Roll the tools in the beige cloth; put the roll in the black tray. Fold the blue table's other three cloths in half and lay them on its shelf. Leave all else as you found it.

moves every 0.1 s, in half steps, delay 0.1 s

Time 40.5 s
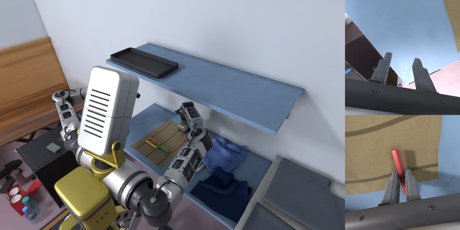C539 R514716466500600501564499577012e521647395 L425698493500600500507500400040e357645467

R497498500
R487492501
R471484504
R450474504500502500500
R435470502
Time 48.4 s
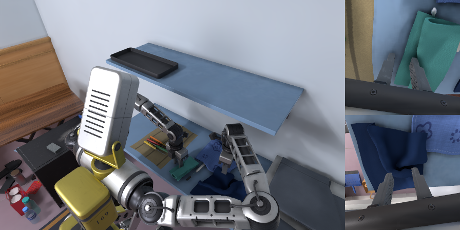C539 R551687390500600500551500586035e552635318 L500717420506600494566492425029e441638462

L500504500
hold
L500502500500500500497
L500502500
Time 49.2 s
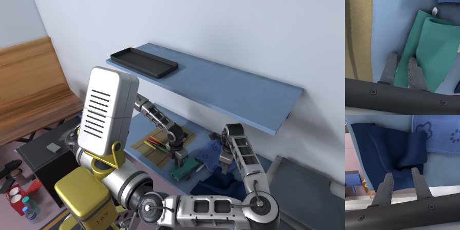C539 R551687390500600500552500586035e552635318 L500718420506600494566491425018e441639462

L499504501500500500496
L499506501
L499506501501500501500
hold
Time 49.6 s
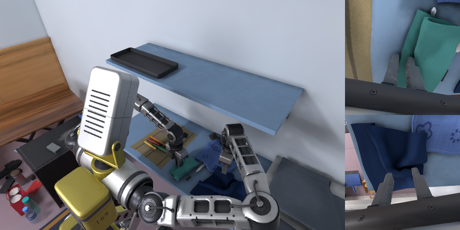C539 R551687390500600500552500586035e552635318 L500718420507600494566491425015e441639462

L499506501501500501496
hold
hold
hold
L499506501501500501496
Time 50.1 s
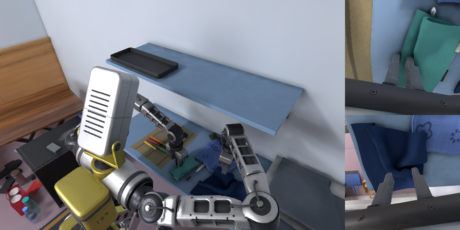C539 R551687390500600500552500586035e552635318 L500718420507600494566491425013e441639462

hold
L500506500500500500497
hold
L500506500
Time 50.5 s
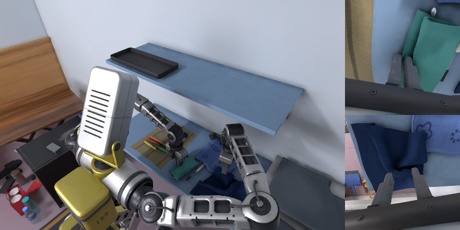C539 R551687390500600500552500586035e552635318 L500718420506600495566492425007e441638462

L500504500
hold
hold
L500504500500500500490
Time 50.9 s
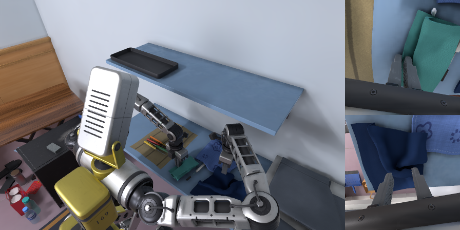C539 R551687390500600500552500586035e552635318 L500718420506600495566492425006e441638462

hold
hold
hold
L499506501
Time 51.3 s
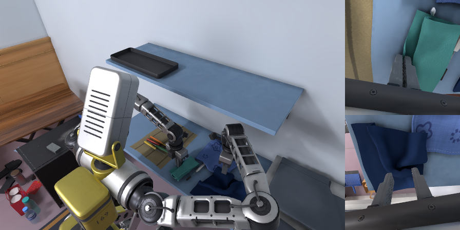C539 R551687390500600500552499586035e552635318 L500717420507600494566491425004e441638462

hold
L497506503
L497504503
hold
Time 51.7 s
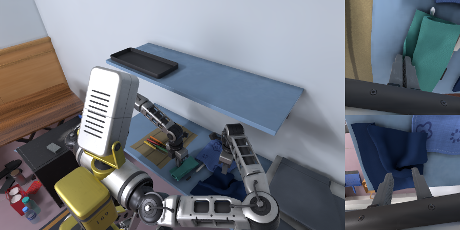C539 R551687390500600500552500586035e552635318 L500717420507600494566491425003e441638462

hold
hold
L500498500497500497500
L501494499495500494500
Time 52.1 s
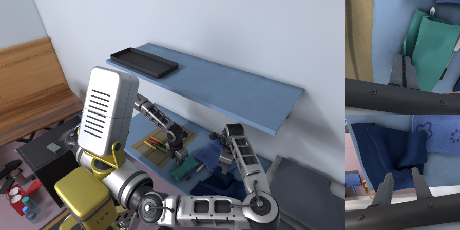C539 R551687390500600500552500586035e552635318 L500717420507600494566491425003e441638462

L504488499492500491500
L504480496488500487500
L506476495485500484500
L506474495484500482500
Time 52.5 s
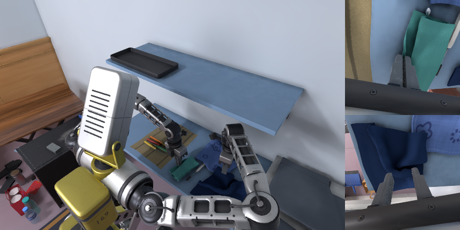C539 R551687390500600500552500586035e552635318 L501714419514598488565482426003e437638465

L506474495483500483500
L506472495481500482500
L507470493479498479500
L509466492477496477500
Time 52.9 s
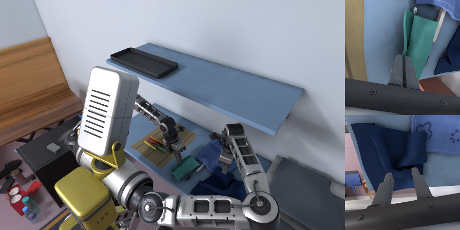C539 R551687390500600500552500586035e552635318 L502708418527593476561464430003e429640470

L509466492476498476500e455516521
L509464492475498474500
L509464492475496474500
L507466493476498476500
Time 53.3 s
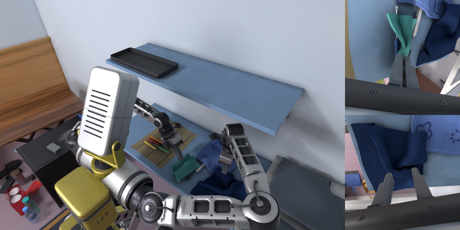C539 R551687390500600500552500586035e552635318 L504700416544581461554441440003e419645475

L509468495477498477500
L509470495479496479500
L506474495483498481500
L504478496485498484500
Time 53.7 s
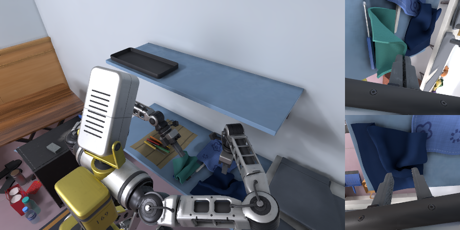C539 R551687390500600500552500586035e552635318 L506693415558564450544424453003e411651477

L503484497488498489500
L503490497492500494500
hold
L500500500499500499500
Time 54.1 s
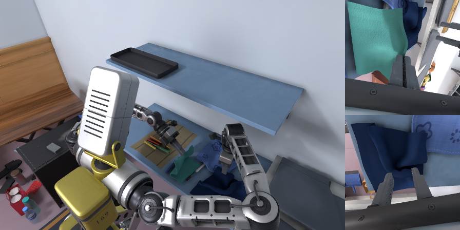C539 R551687390500600500552500586035e552635318 L507689414563554445537416460003e408656478

hold
hold
hold
hold
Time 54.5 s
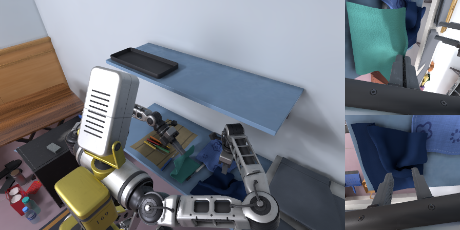C539 R551687390500600500552500586035e552635318 L507689414564553445536416460003e408656478

hold
hold
hold
hold
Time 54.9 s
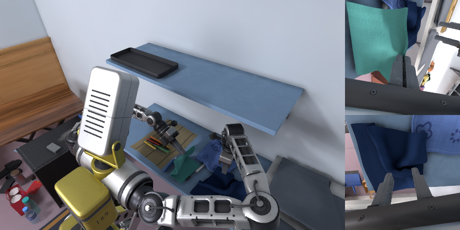C539 R551687390500600500551500586035e552635318 L507689414564554445536416460003e408656478

hold
hold
L501494499499498499500
L504484499497498497500
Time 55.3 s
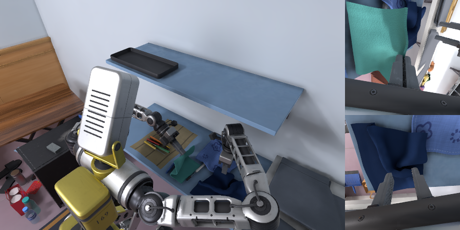C539 R551687390500600500551500586035e552635318 L507689414564554445536416460003e408656478

L504474499495496494500
L504464499493494493500
L504454499492492491500e490480501
L507450499489490491500e490478501
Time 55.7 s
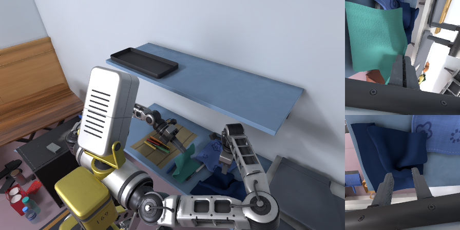C539 R551687391500600500551500586035e552635318 L508684414567549445534413464003e407655478

L507450499489490491500e490482501
L506450500491492490500e493480498
L505452503492490491500e489472499
L504454504492488494500
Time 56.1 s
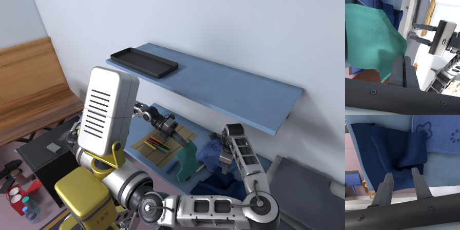C539 R551687390500600500552500586035e552635318 L509673414574540447530409473003e405649478

L501450504493486495500
L499448508495486494500
L499448511495484494500
L499448514495484494500
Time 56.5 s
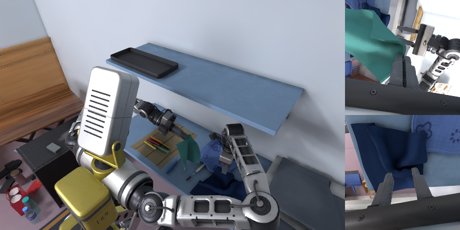C539 R551687390500600500552500586035e552635318 L509662415581534453528406480003e402642477

L499454517495484494500
L499462517493484495500
L499476520495484497500e487498501
L497486524497482497500
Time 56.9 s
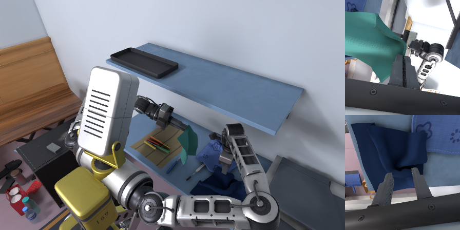C539 R551687390500600500551500586035e552635318 L509652418588529462526404488003e399639477

L495492531499480499500
L492496542499480499500
L487496552500480500500
L485498559500478500500
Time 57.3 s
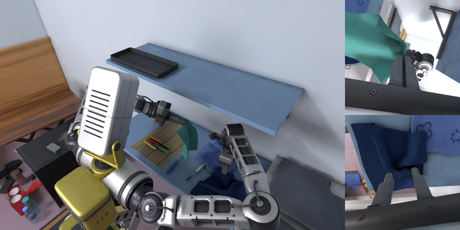C539 R551687390500600500551500586035e552635318 L508649426593527475526404493003e396641477

L483498566500478500500
L482498570500478500500e459502496
L482496570500478500500
L482496570500478500500
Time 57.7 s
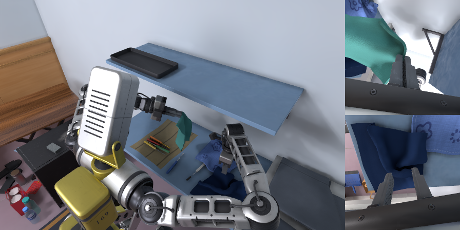C539 R551687391500600500552500586035e552635318 L504649440596527491527404497003e387643477

L482498570500480500500
L482498564500482500500
L485500556499484501500
L489500545500488500500
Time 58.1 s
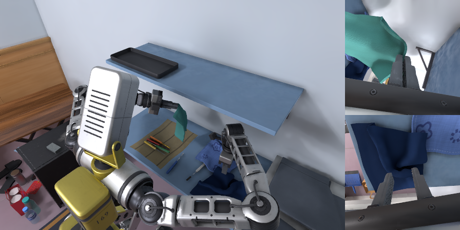C539 R551687390500600500552500586035e552635318 L500648455596527505527404501003e380644476

L491498532500492500500
L494498521500494500500
hold
hold
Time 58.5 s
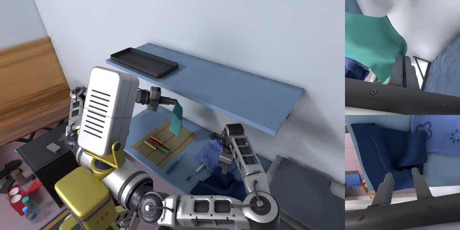C539 R551687390500600500552500586035e552635318 L498648462595528512527404503003e377645475

L500500500
hold
hold
hold
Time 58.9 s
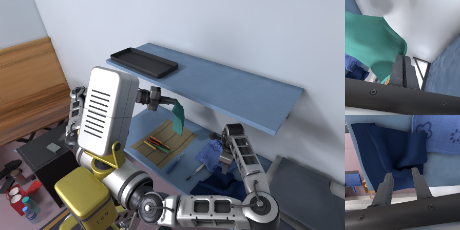C539 R551687390500600500552500586035e552635318 L498648463595528512527404503003e377645475

hold
hold
hold
hold
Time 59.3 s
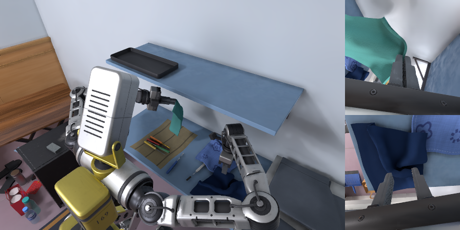C539 R551687390500600500552500586035e552635318 L498648463595528512527404503003e377645475

hold
hold
hold
hold
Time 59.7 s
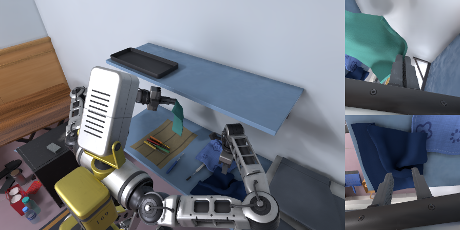C539 R551687390500600500551500586035e552635318 L498648463595528512527404503003e377645475

hold
hold
hold
hold
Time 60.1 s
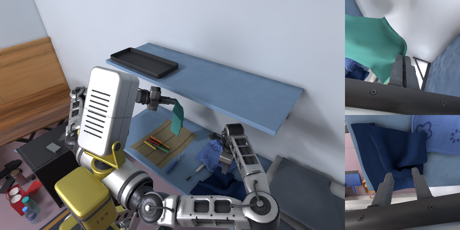C539 R551687390500600500552500586035e552635318 L498648463595528512527404503003e377645475

hold
hold
hold
hold
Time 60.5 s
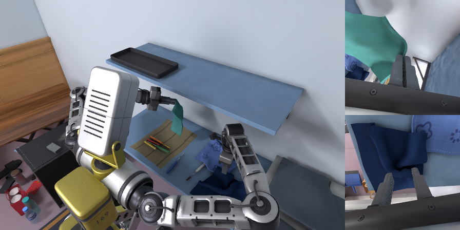C539 R551687390500600500552500586035e552635318 L498648463595528512527404503003e377645475

hold
hold
hold
hold
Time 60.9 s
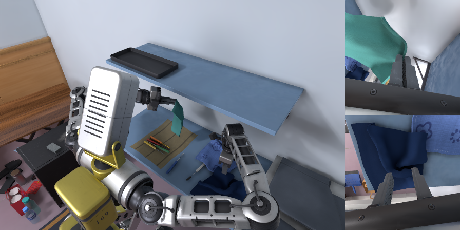C539 R551687390500600500552500586035e552635318 L498648463595528512527404503003e377645475

hold
hold
hold
hold
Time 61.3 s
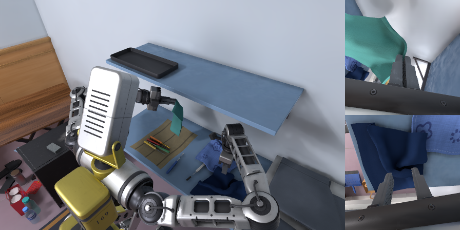C539 R551687390500600500552500586035e552635318 L498648463595528512527404503003e377645475

hold
hold
hold
hold
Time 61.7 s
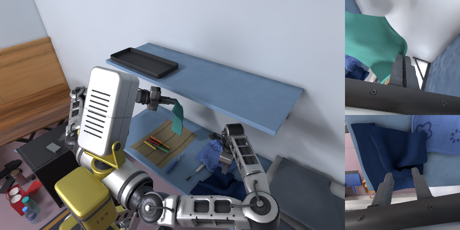C539 R551687390500600500552500586035e552635318 L498648463595528512527404503003e377645475

hold
hold
hold
hold
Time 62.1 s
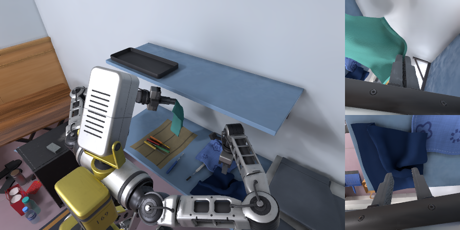C539 R551687390500600500552500586035e552635318 L498648463595528512527404503003e377645475

hold
hold
hold
hold
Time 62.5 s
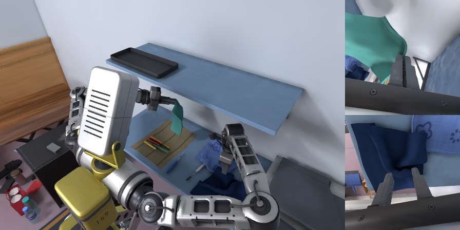C539 R551687390500600500552500586035e552635318 L498648463595528512527404503003e377645475

L497500508500498500500e495492497
L492502518500496500500
L487502530500492500500
L482504543500488500500
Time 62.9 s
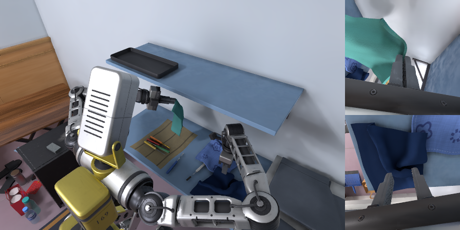C539 R551687390500600500552500586035e552635318 L497648465595528514527404503003e376644475

L477504555499486499500
L473506564497484500500
L470506572499480501500
L468506576500478500500
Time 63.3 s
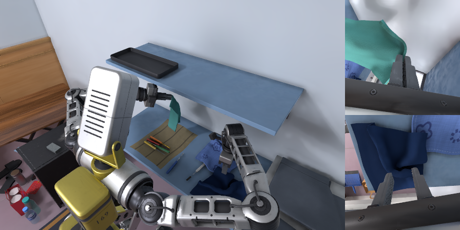C539 R551687390500600500551500586035e552635318 L492649476593527523527404507003e370647473

L465508579500478500500
L464510580500478500500e475506490
L464510577500478500500e481500490
L466508570500478500500
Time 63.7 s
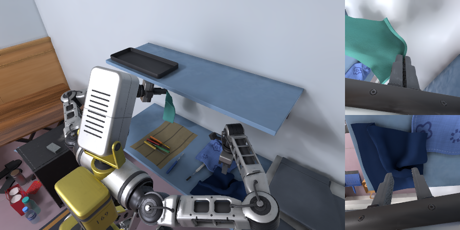C539 R551687390500600500552500586035e552635318 L484651494588528538525404511003e365649471

L466508567500478500500
L466510565499478501500
L465514566499476501500
L462514568499474501500
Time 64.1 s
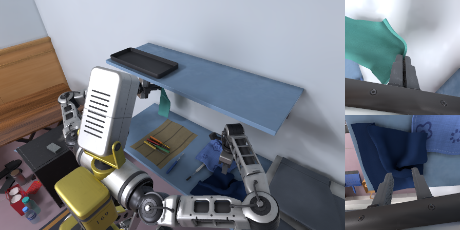C539 R551687390500600500552500586035e552635318 L477653509580528552524404516003e362650470

L460516567497474503500
L462520563497474503500
L470522551499478501500
L478522535499482501500
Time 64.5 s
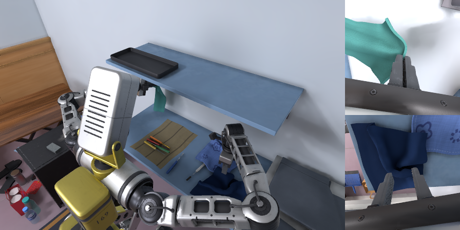C539 R551687390500600500552500586035e552635318 L468657524568530567521405522003e362652470

L486524518499490501500
L493528504498496504500
L493528495497500503500e493496495
L491528490497500503500e486498493
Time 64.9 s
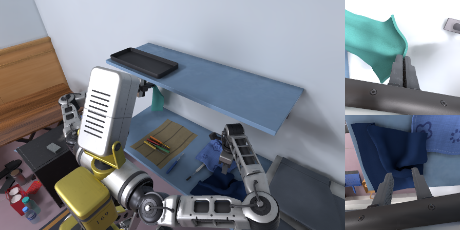C539 R551687390500600500552500586035e552635318 L465662528562532572521405524003e362653470

L485522484496500504500
L480520480496500504500
L477514475496500504500
L474512467496500504500
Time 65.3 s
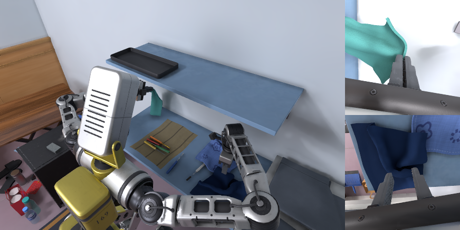C539 R551687391500600500551500586035e552635318 L462668525561536571523407527003e358653468

L471512464496500504500
L468512464494500502500
L470514466494500502500
L471518467494500505500
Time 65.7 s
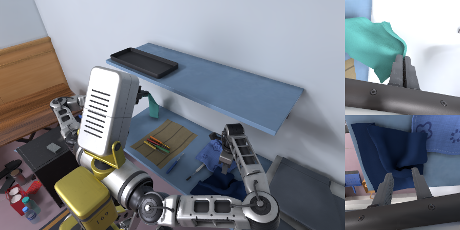C539 R551687390500600500551500586035e552635318 L455670518560539570526408530003e352654464

L472522469494500505500
L472524469493500507500
L472528469493500507500
L475528469493500507500
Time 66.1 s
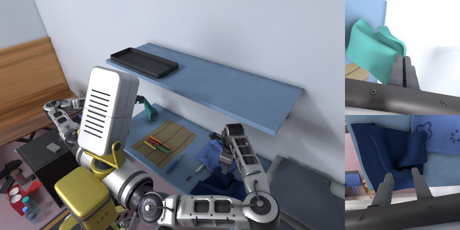C539 R551687390500600500552500586035e552635318 L449675510558545568529411534003e346655459

L474530470493500507500
L475532472491500508500
L476532473491500508500
L479532476491500508500
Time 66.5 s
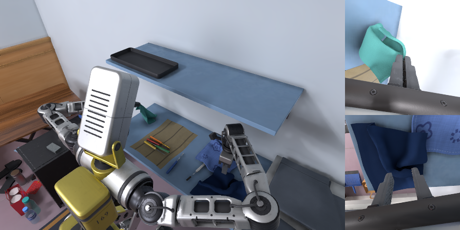C539 R551687390500600500552500586035e552635318 L443682503556552565534414539003e341656454

L480536475490500509500
L480540475490500509500
L480542478490500509500
L481542479487500509500
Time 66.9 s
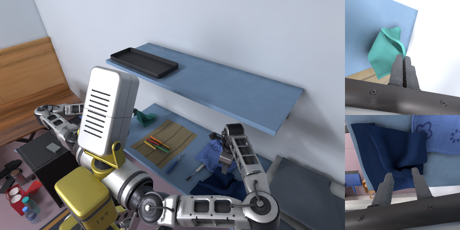C539 R551687390500600500552500586035e552635318 L438689498552560561539420545003e339656451

L483542481485500510500
L484542482488500511500
L485542484488500511500
L487540485490500509500
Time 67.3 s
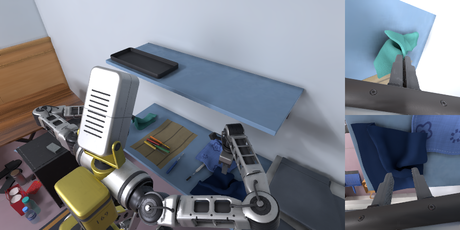C539 R551687390500600500552500586035e552635318 L434699493548569555545427552003e338656449

L488540487488500511500
L489542488488500511500
L491540490488500511500
L492536491490500509500
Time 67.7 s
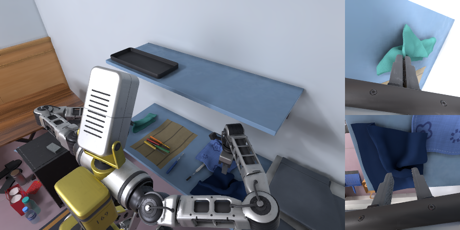C539 R551687390500600500552500586035e552635318 L432708490542577548550436558003e338656450

L493528493493500507500
L495520494496500504500
L497510497497500503500
hold
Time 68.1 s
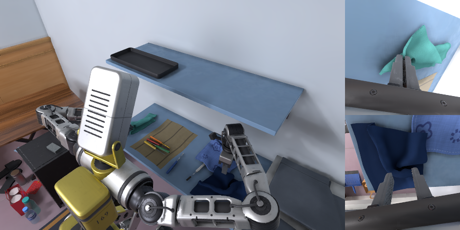C539 R551687390500600500552500586035e552635318 L430714489538581544553442562003e339656452

hold
L500500500500500500523
hold
hold
